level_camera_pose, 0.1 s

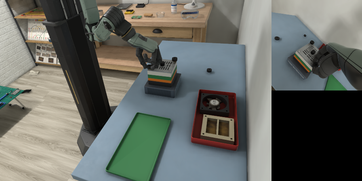R 6 470 816, 0 100 1, 99 1 -14, 15, tips 19 39 148, 31 73 149, 8 73 149, -13 49 74. Camera 623, -7 60 80, 99 12 0
R501618454500600501599501486015t500500500i500500500m500500500r500500500

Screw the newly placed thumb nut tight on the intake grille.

R502618454499600500589501455000t503518494i498491498m500492497r500501497
